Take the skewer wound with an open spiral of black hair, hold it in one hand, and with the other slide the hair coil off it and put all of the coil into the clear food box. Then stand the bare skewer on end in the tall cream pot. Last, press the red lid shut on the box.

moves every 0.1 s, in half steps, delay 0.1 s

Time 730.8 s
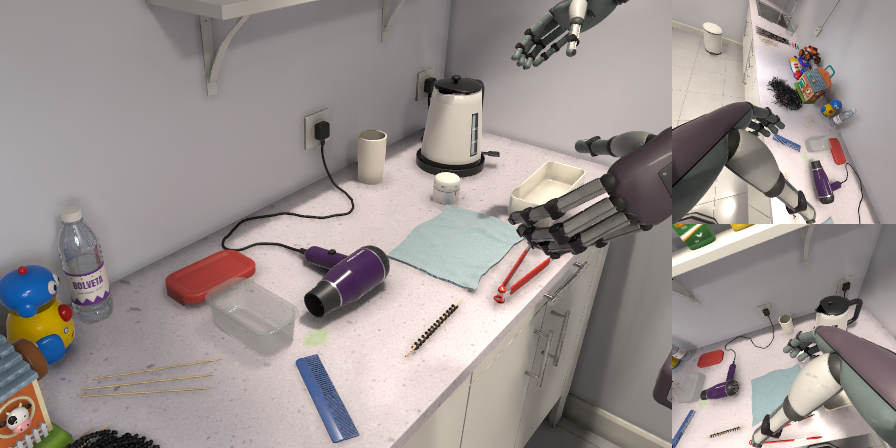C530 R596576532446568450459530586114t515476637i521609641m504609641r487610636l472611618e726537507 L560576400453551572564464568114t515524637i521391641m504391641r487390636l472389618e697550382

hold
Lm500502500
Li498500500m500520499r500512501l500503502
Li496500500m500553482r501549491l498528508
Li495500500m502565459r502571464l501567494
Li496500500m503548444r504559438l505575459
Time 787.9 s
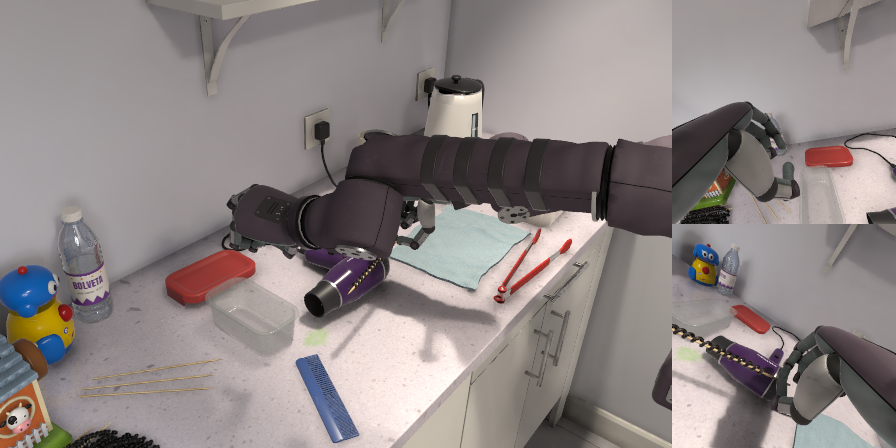C530 R525646481468595502420471553000t517533621i518546622m507536572r491534563l478533557e649582438 L474617438479581555584543468009t516477622i516440623m507465580r491468570l478468563e593567372

R409494537514496525500m500500502 L504520601497512464500
R411500539516496525500r500499502 L504520607495512462500
R413504537516498525500l500499501 L506524609495512460500
R417504534514498525500 L508526609495512460500
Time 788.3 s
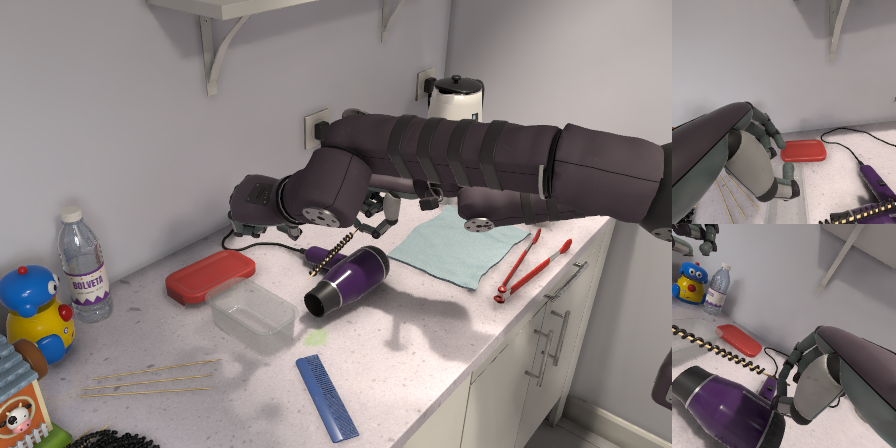C530 R508644488454588510425455548000t517533621i518546622m507536574r491533564l478533557e640596443 L476621454501584554589524461009t516477622i516440623m507465580r491468570l478468563e584570384

R428504529512498523500m500500501 L512532605497512466500
R438504525511498519500 L516538600498510472500
R452504520509498515500 L524542586
R463502515507498513500 L529544570499502492500
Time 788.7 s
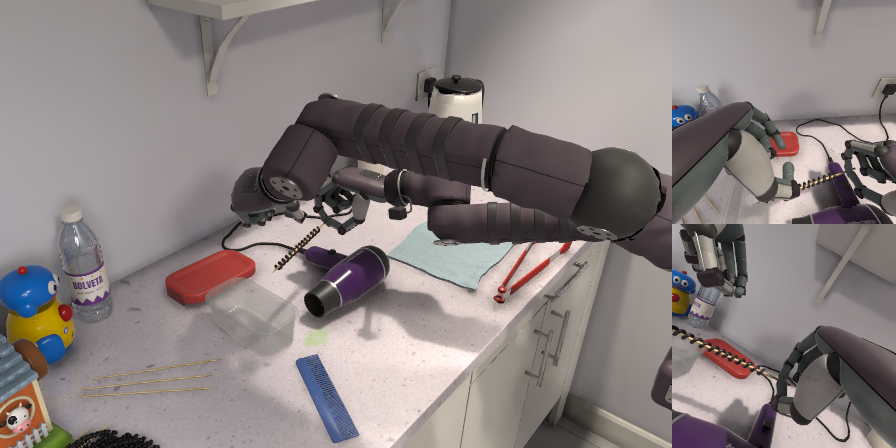C530 R493644494444581516431443544000t517533621i518546622m507536574r491533565l478532558e633614452 L478627472523583551589504455009t516477622i516440623m507465580r491468570l478468563e575579399

R479502508 L530542554
L525534542
Ri500496498 L518522527
Rm500500499r500500499
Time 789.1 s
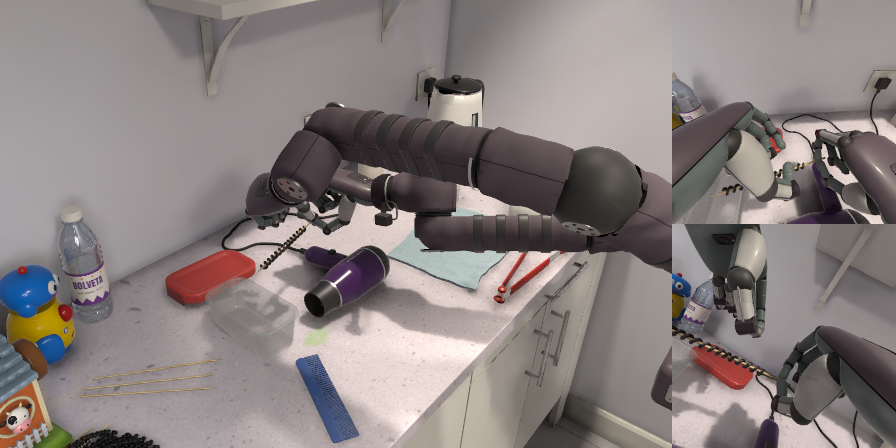C530 R488645496440578518433438541000t517533621i518546622m507536575r491533565l478532558e630622459 L482635483527582551589500454009t516477622i516440623m507465580r491468570l478468563e574580403

Rm500500498r500501499l500501499 L506500504
Rt501503500
Rr500501499
hold
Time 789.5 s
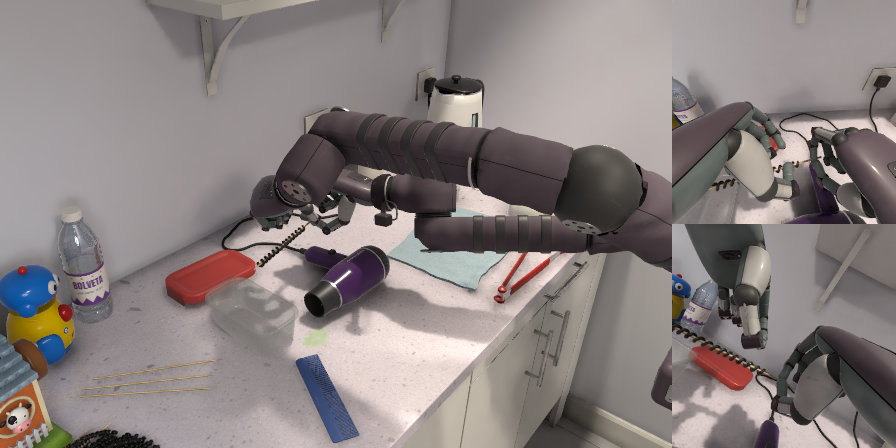C530 R488645496439577518433438541000t517533621i518545622m507536573r491534564l478533557e630622459 L483636485526582551589500454009t516477622i516440623m507465580r491468570l478468563e574580404

hold
hold
R506496500
L504496498
hold
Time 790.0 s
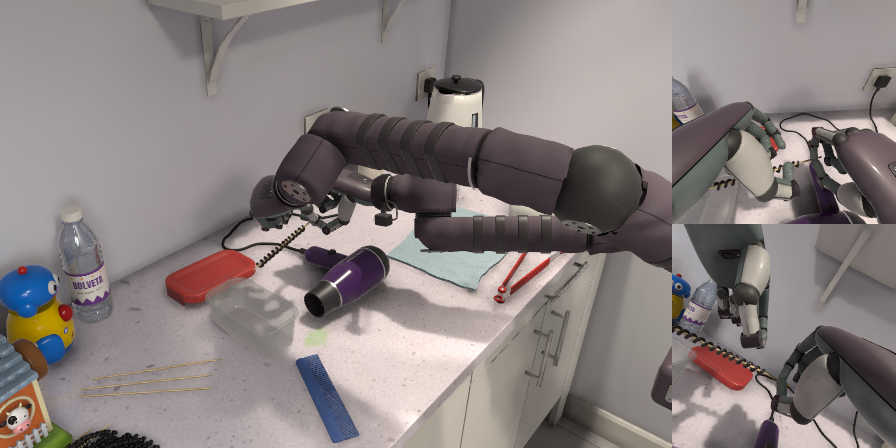C530 R488645496439577518433438541000t517534621i518546623m507536573r491534563l478533557e630622459 L483636484526582551589500454009t516477622i516440623m507465580r491468570l478468563e574580404

hold
hold
R504506496508496497500 L506516506504500498500t500498500
R502516494515494493500 L509532513508500495500t500496499i500503499m500500499r500500499l500500499
L511546517513500493500t500497500i500503500m500499500r501500500l500499500
